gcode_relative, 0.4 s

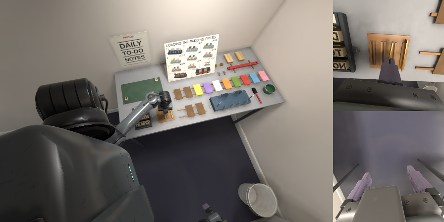R 275 -281 956, 0 0 -100, 0 -100 0, 94. L 312 361 870, 0 -1 -100, 95 -31 1, 2. Base. Head 66 69. Camera 183 51 1739, 15 33 -93, 91 -41 0

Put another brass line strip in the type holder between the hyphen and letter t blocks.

T2 G91 G1 X-72.6 Y7.1 Z0.7 A0.3 B0.3 C-33.8 S0.0
